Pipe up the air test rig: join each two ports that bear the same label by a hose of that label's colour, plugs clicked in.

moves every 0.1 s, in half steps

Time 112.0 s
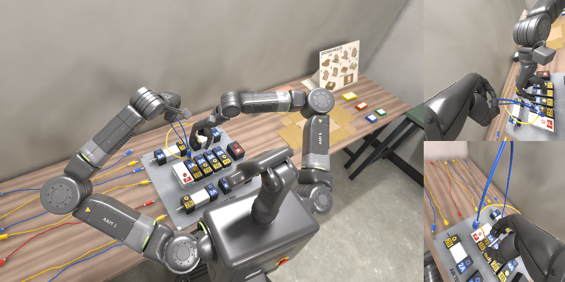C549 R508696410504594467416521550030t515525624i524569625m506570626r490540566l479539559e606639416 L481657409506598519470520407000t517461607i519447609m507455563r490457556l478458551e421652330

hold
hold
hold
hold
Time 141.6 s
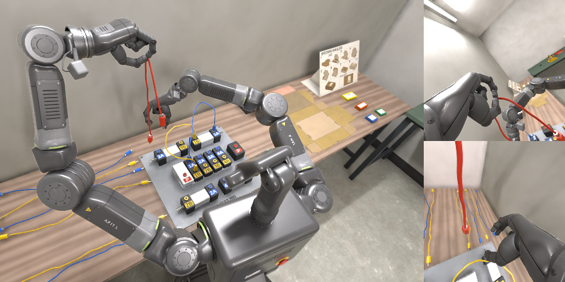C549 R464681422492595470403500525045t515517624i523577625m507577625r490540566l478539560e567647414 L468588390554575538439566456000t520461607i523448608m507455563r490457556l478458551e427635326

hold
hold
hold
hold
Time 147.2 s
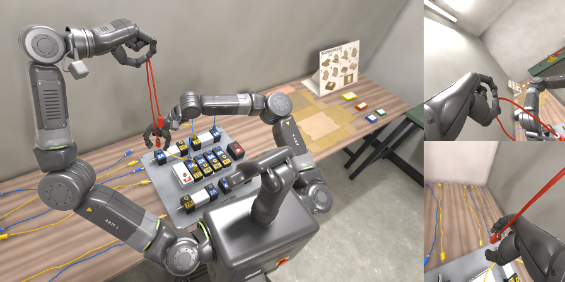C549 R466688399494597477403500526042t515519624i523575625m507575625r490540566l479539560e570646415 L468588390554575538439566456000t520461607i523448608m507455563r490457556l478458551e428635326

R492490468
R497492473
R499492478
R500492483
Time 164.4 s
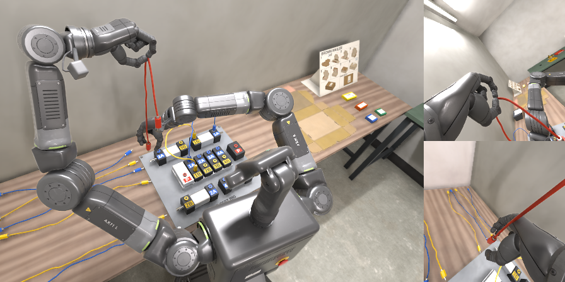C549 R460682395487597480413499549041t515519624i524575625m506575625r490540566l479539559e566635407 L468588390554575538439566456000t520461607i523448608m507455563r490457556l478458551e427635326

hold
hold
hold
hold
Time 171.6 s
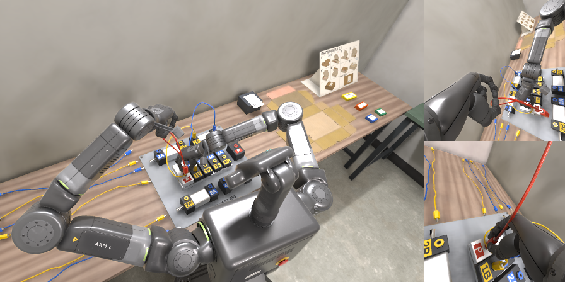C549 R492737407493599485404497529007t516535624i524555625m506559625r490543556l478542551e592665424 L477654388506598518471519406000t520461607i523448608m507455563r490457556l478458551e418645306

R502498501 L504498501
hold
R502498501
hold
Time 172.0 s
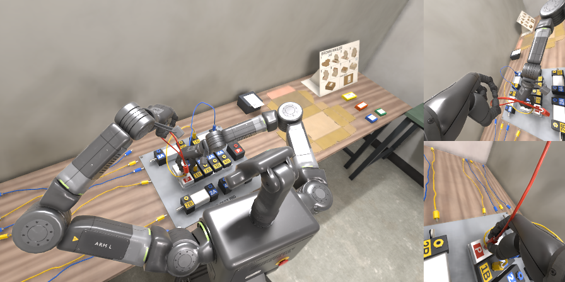C549 R492737407493599485404497529007t516535624i524555625m506559625r490543556l478542551e592665424 L477654388506598518471519406000t520461607i523448608m507455563r490457556l478458551e418645306

hold
hold
R503498499502500501500
R503500499
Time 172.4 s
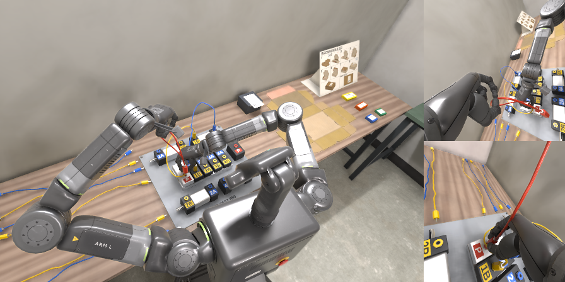C549 R492737407493599486404497529007t516535624i524555625m506559625r490543556l478542551e592665424 L477654388506598518471519406000t520461607i523448608m507455563r490457556l478458551e418645306

R503502499504498499500
R503504499504498499500
R503502497506500500500
R503502497
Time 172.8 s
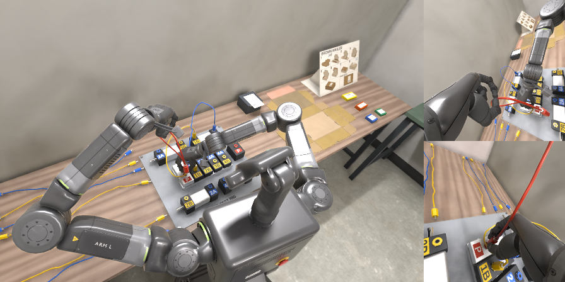C549 R492738407493599489404497528007t516535624i524555625m506559625r490543556l478542551e592665424 L477654388506598518471519406000t520461607i523448608m507455563r490457556l478458551e418645306

R503504499504500501500
R504508499
R504512499
R504512499
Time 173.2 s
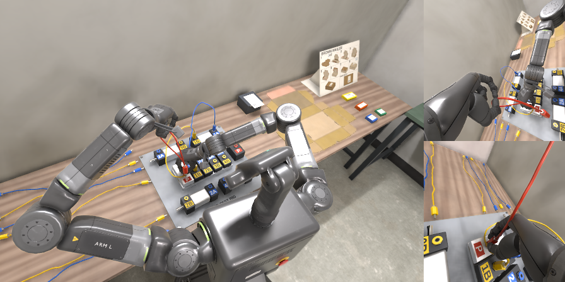C549 R492739407493599490404496528007t516535624i524555625m506559625r490543556l478542551e592667425 L477654388506598518471519406000t520461607i523448608m507455563r490457556l478458551e418645306

Rt500516495i498492497m499492497
Rt501518494i498491497
Rt501520492i497490496m500490495
Rt501521492i497489496m500489495
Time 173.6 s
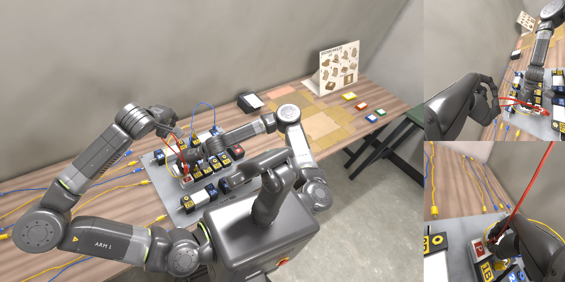C549 R492740407493599490404496528006t516536624i524555625m506559625r490543556l478542551e592667425 L477654388506598518471519406000t520461607i523448608m507455563r490457556l478458551e418645306

hold
R504506501
R504512501
R506518502
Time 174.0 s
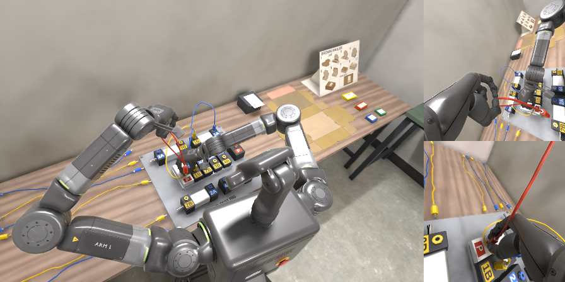C549 R492741407492599490404495528006t516536624i524554625m506559625r490543556l478542551e592668425 L477654388506598518471519406000t520461607i523448608m507455563r490457556l478458551e418645306

R506520500
R506524500501500498500
R506528502 L504498501
R506530502
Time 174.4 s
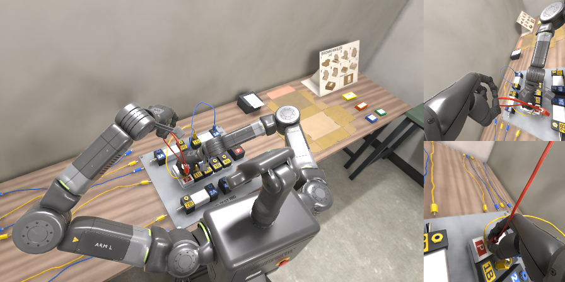C549 R493742407492599491404495528006t516536624i524554625m506559625r490543556l478542551e592670425 L478654388506598518471519406000t520461607i523448608m507455563r490457556l478458551e418645306

R506524500
hold
hold
hold
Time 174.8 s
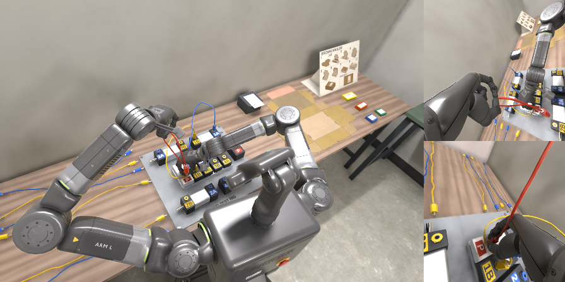C549 R493742407492599491404495528006t516536624i524554625m506559625r490543556l478542551e592670425 L478654388506598518471519406000t520461607i523448608m507455563r490457556l478458551e418645306

hold
L499500504
L498500506
hold
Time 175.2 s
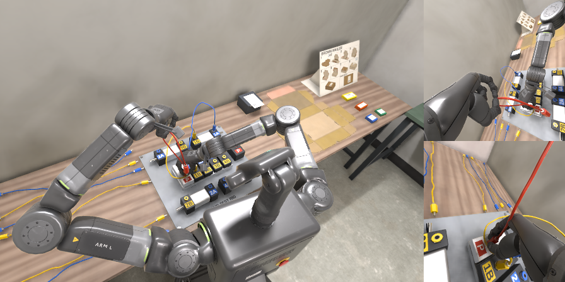C549 R493742407492599491404495528005t516536624i524554625m506559625r490543556l478542551e592670425 L477654388506598518471519406000t520461607i523448608m507455563r490457556l478458551e418645306

hold
hold
hold
hold
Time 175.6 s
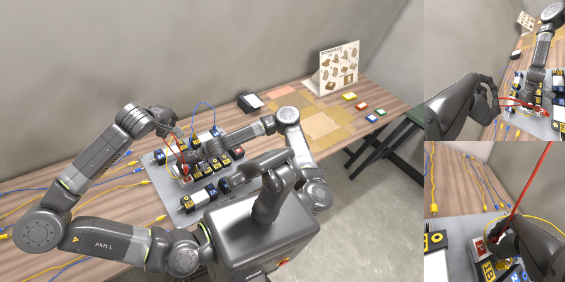C549 R493742407492599491404495528005t516536624i524554625m506559625r490543556l478542551e592670425 L477654388506598518471519406000t520461607i523448608m507455563r490457556l478458551e418645306

R504516499e494500500
R504508501
R502500501
R500496500
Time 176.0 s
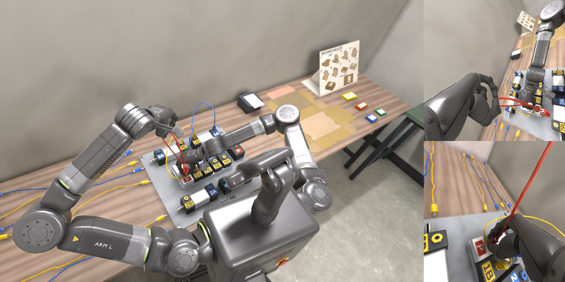C549 R493742407493599490404496528006t516536624i524554625m506560625r490543556l478542551e591668425 L477654389506598518471519406000t520461607i523448608m507455563r490457556l478458551e418645306

R500496500
R502496501
Rt501519493i497490496m499490496
Rt500515495i498492497m500492497
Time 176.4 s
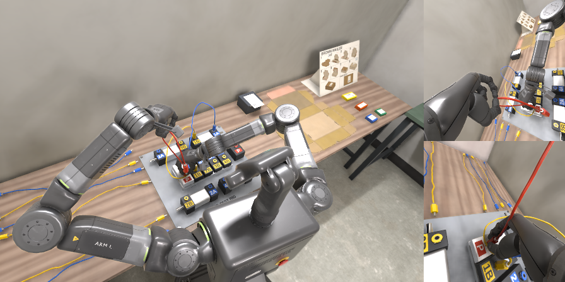C549 R492742407493599490404496528006t516536624i524555625m506560625r490543556l478542551e591668425 L477654389506598518471519406000t520461607i523448608m507455563r490457556l478458551e418645306

hold
hold
hold
hold
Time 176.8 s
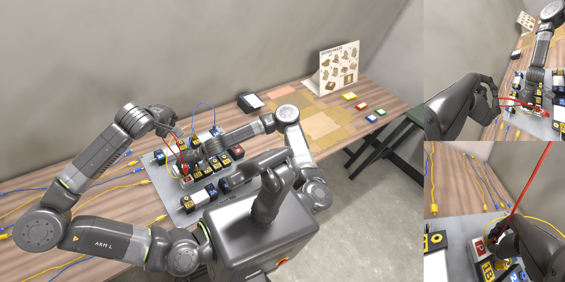C549 R492742407493599490404496528007t516535624i524555626m507560625r490543556l478542551e591668425 L477654389506598518471519406000t520461607i523448608m507455563r490457556l478458551e418645306

Rt500515495i498492497
Rt500508497i499498498m499496498r500499502l501499502
Rt499497499i500509500m500504499r500498506l501497504
R503498499t499490500i500512500m500509500r500496507l500499505
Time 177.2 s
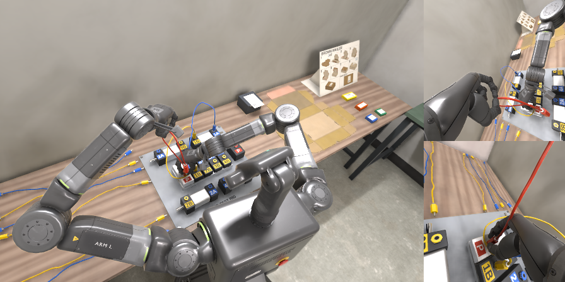C549 R492742407493599490404496528012t516534623i524559625m506562625r490541560l478540554e591668425 L477654389506598518471519406000t520461607i523448608m507455563r490457556l478458551e418645306

Rt499489501i501512500m500509500r500498507l500499504
Rt499489501i500508500
Rt499492501m500502500r500501503l500500502
Ri499501500
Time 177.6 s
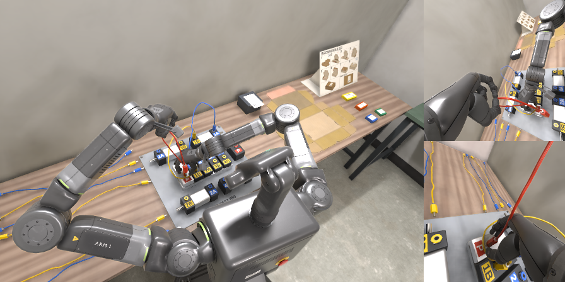C549 R492742407493599490404496528032t515522625i524570625m506569625r490540566l478540557e591668425 L477654389506598518471519406000t520461607i523448608m507455563r490457556l478458551e418645306

Rl500500502
Rt500499500l501500501
hold
Rt500501499l501499501
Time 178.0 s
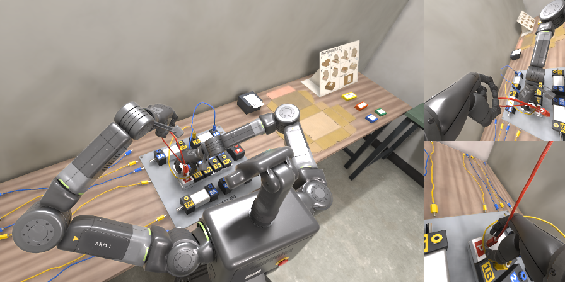C549 R492742407493599490404496528033t515521625i524569625m506569625r490540566l479540559e591668425 L477654389506598518471519406000t520461607i523448608m507455563r490457556l478458551e418645306

R504494501
R507480509t500502500
R511462518
R515446524t499501500
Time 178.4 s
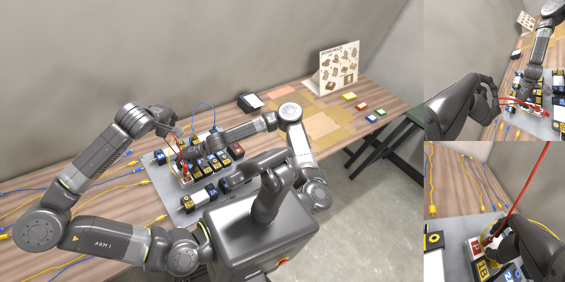C549 R494737409493599490404496528031t516523624i524569625m506569625r490540566l479539559e593665425 L477654389506598518471519406000t520461607i523448608m507455563r490457556l478458551e418645306

R523436521t499501500
R540426506e544450488
R555418489t499501500e559442482
R562414481498500499500
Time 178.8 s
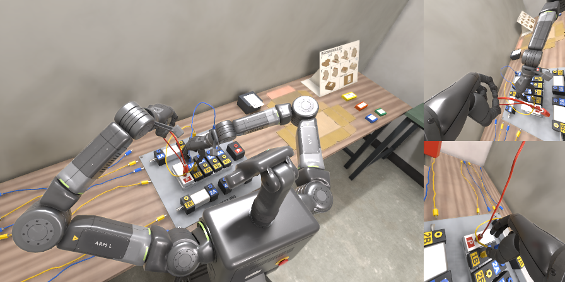C549 R502721410493599491404496528030t515525624i524569625m506569625r490540566l479539559e602655422 L477654389506598518471519406000t520461607i523448608m507455563r490457556l478458551e418645306

R561418477496504499500
R550422477492514497500
R537430479487524494500
R525442483484530492500
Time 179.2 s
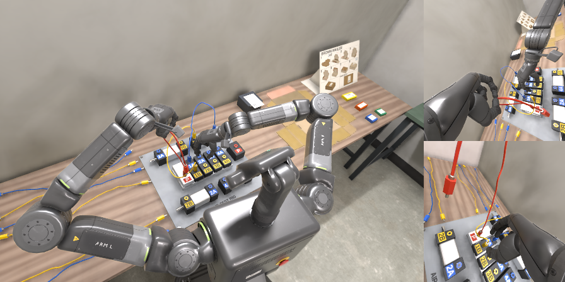C549 R512706406494599485408501540029t515525624i524569625m506569625r490540566l479539559e614647418 L477654389506598518471519406000t520461607i523448608m507455563r490457556l478458551e418645306

R515452486484532492500t500499500e504462482
R512456489484530492500e500464483
R512456489484530492500e498466482
R513456488484532492500e498468482
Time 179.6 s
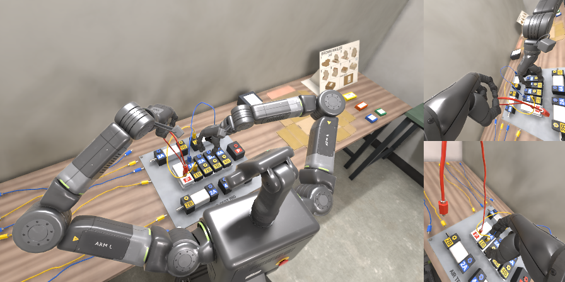C549 R514697403495597475420511559030t514524624i524569625m506569625r490540566l479539559e615639414 L477654389506598518471519406000t520461607i523448608m507455563r490457556l478458551e418645306

R507458481484530492500e491468484
R486464461486526493500e469462485
R463474441489520494500e444456485
R450488432e431460485
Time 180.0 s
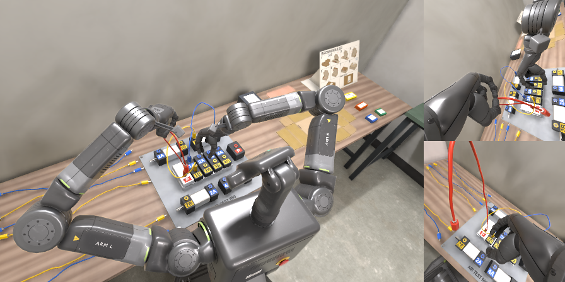C549 R510690394494594467432521570030t514524624i524569625m506569625r490540566l479539559e609631411 L477654389506598518471519406000t520461607i523448608m507455563r490457556l478458551e418645306

R446498435498502499500e431468486
R458500450
R475498468
R491500484
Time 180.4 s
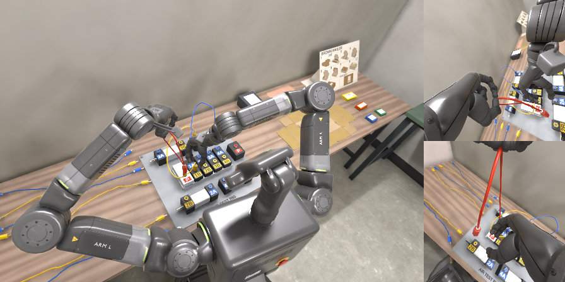C549 R502690384495594467432521570030t514524624i524569625m506569625r490540566l479539559e597626408 L477654389506598518471519406000t520461607i523448608m507455563r490457556l478458551e418645306

hold
hold
hold
hold
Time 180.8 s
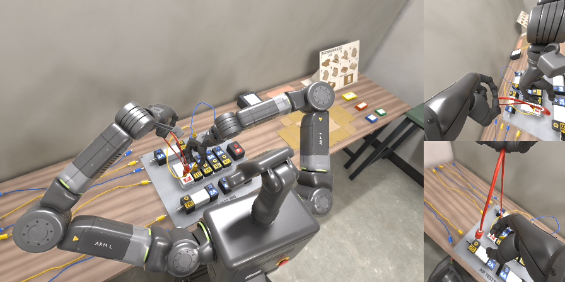C549 R502690384494594466432521570030t514524624i524569625m506569625r490540566l479539559e596626408 L477654389506598518471519406000t520461607i523448608m507455563r490457556l478458551e418645306

hold
hold
hold
hold
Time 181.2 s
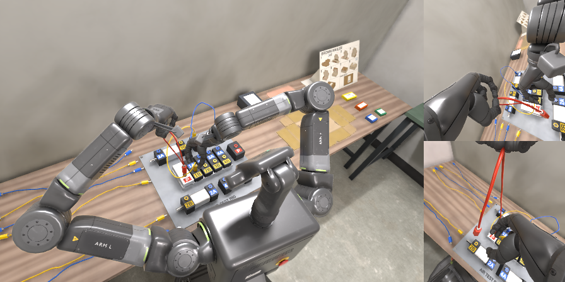C549 R502690384494594466432521570030t514524624i524569625m506569625r490540566l479539559e596626408 L477654389506598518471519406000t520461607i523448608m507455563r490457556l478458551e418645306

hold
hold
hold
R492496493499502504500i500501500m500501500
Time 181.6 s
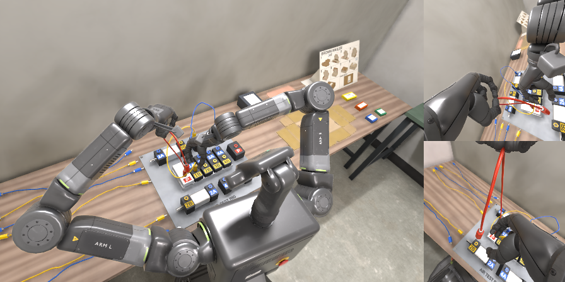C549 R502690384494594466432521570030t514524624i524569625m506570625r490540566l479539559e596626408 L477654389506598518471519406000t520461607i523448608m507455563r490457556l478458551e418645306

R481494483496502505500
R471492475495500507500
R467492474495500507500
R471494475495502507500
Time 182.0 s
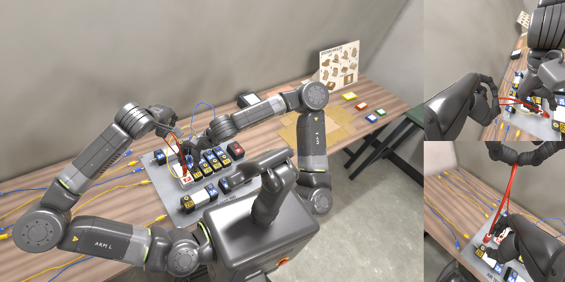C549 R495689379490593463432520570031t514524624i524570625m506570625r490540566l479539559e591626407 L477654389506598518471519406000t520461607i523448608m507455563r490457556l478458551e418645306

R479496482
R491496490499500504500
hold
hold
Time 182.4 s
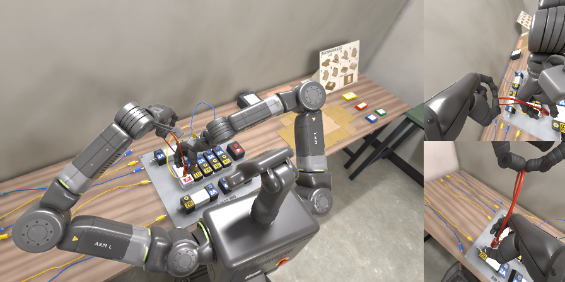C549 R492689377488592463431520570031t514524624i524570625m506570625r490540566l479539559e588625407 L477654389506598518471519406000t520461607i523448608m507455563r490457556l478458551e418645307

hold
hold
hold
hold
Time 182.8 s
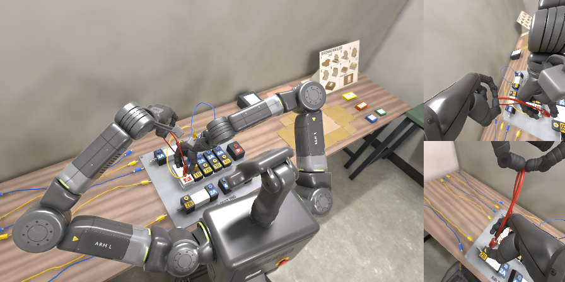C549 R492689377488592462431520570031t514524624i524570625m506570625r490540566l479539559e588625407 L477654389506598518471519406000t520461607i523448608m507455563r490457556l478458551e418645306

hold
hold
hold
hold
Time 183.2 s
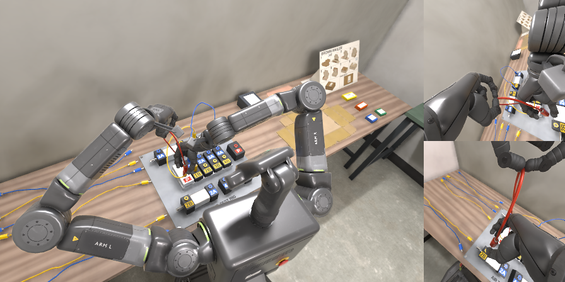C549 R493689377488592462431520570031t514524624i524570625m506570625r490540566l479539559e588625407 L477654389506598518471519406000t520461607i523448608m507455563r490457556l478458551e418645306

hold
hold
hold
hold
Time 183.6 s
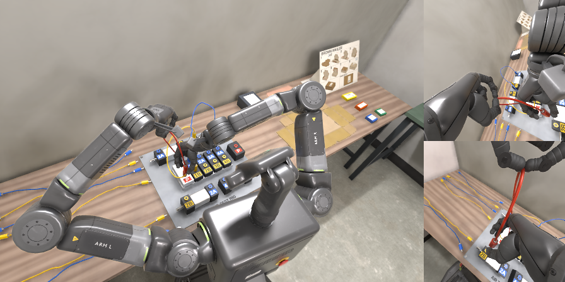C549 R493689377488592463431520570031t514524624i524570625m506570625r490540566l479539559e588625407 L477654389506598518471519406000t520461607i523448608m507455563r490457556l478458551e418645306

R506498502503500499500t501501500m500499500
R508498503t501505500i500496500m500495500
R508500501505500498500
R506500500t500504500i500496500m500495500
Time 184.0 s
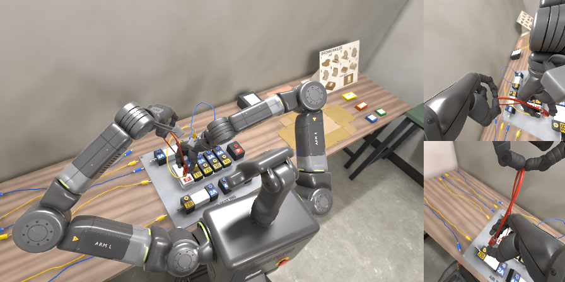C549 R494689377489593465432519571023t515528624i524567625m506566625r490540566l479539559e589625406 L477654389506598518471519406000t520461607i523448608m507455563r490457556l478458551e418645306

R504498499503500499500t500504500i500496500m500495500e499490491
Ri500496500m500495500
Rt500503500i500496500m500495500
Rt500503500i500495500m500495500
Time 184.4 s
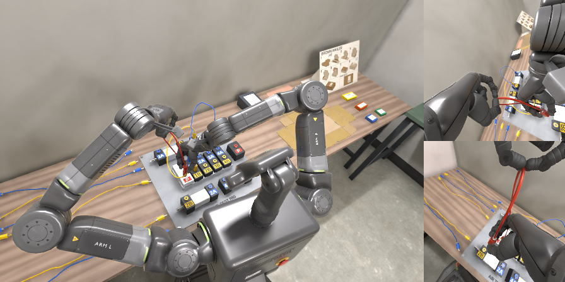C549 R494689377490593466432519571014t516532624i524562625m506560625r490540566l479539559e589624405 L477654389506598518471519406000t520461607i523448608m507455563r490457556l478458551e418645306

Rt499504500i500495500m500495500
Rt499499500i500495500m500500499
Ri500495500
Rt500507498i500498499m500496498
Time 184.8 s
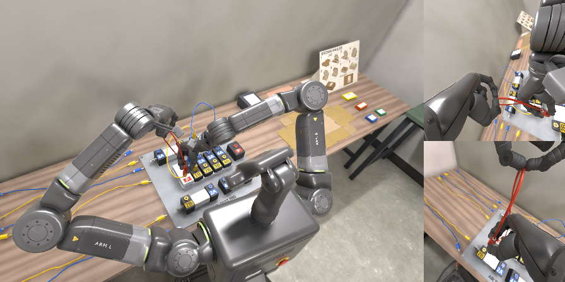C549 R494689377490593465432519571013t515530625i524557626m506559625r490540566l479539559e589624405 L477654389506598518471519406000t520461607i523448608m507455563r490457556l478458551e418645306

Rt502516496i499496498m499492498r500500497l500501498
Rt502516496l501500497
Rt502516495i498494498m499492497r500500497l501500497
Rt502516495i498492497m500491496r500500497l501500498
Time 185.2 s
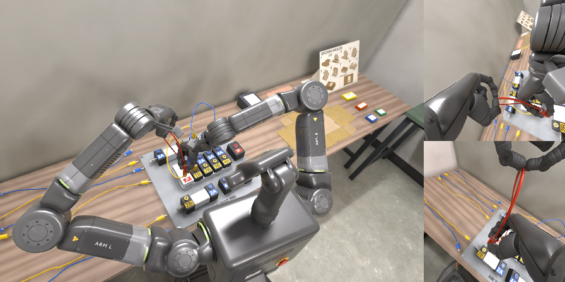C549 R494689377490593465432519571009t515534624i524558625m506558626r490540563l479539556e589624405 L477654389506598518471519406000t520461607i523448608m507455563r490457556l478458551e418645306

Rr500500497l500500498
Rr500500497l500500498
R506498502r500500497l500500498 L506498502
R517500517504498501500 L516502514
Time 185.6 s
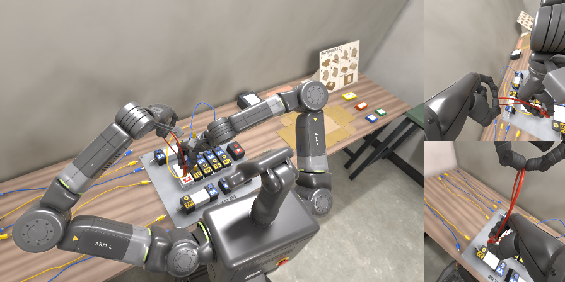C549 R494689378490593466432518571009t516534624i523558625m506558625r490540559l479539554e589624405 L477654389506598518471519406000t520461607i523448608m507455563r490457556l478458551e418645307

R534502535506498502500r500501497l500501498 L531506532
R551502556505498504500 L548512551
R562502570507496505500 L561514563500498500500
R570502579509496503500t501516495i499493498r500501499l500501499e588530514 L567516570e534466567
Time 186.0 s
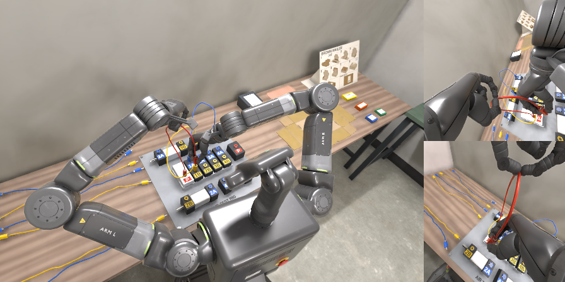C549 R505690390488595470430513570009t516534624i523558625m507558625r490541557l478540552e601628409 L487657400506598518471519406000t520461607i523448608m507455563r490457556l478458551e422641317

R572504580509496503500e588532507 L567516570
R569502577509496503500e588534503 L564516567
R569502575509496503500m499490495r499501499l500501499 L564518565502498501500
R570502577509496503500 L566518567
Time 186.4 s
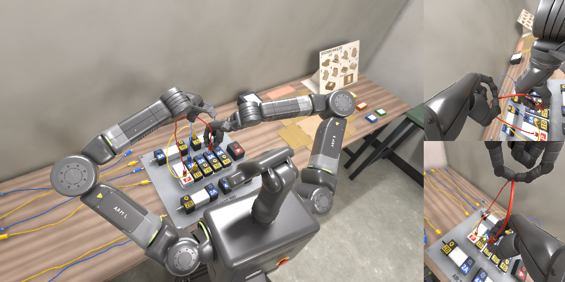C549 R519691408486596476427506568009t515534624i524558625m506558625r490542556l478542551e620636410 L500661415506598518472519406000t520461607i523448608m507455563r490457556l478458551e430634332

R570504577509496503500 L565518569
R570504579509496503500 L565518569
R569504577509496503500e568540481 L566518567500498500500e562488564
R567502574509498503500 L564516567
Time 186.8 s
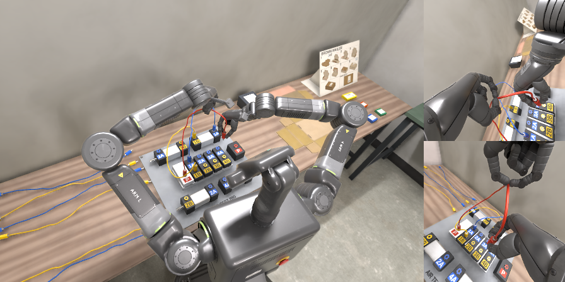C549 R533692425484597482425500566009t515534624i524558625m506558625r490542556l478542551e636646408 L514665431505598517473518405000t520461607i523448608m507455563r490457556l478458551e442632348

R567500574511498504500t501518494i498492497m500490495r500501500 L562516564503498499500
R567504576509496503500t501516495i499493498 L562518564
R565510575509496503500 L560524565
R562522570509496503500t501518494i498493497m499489495 L557536562502498501500e569514551
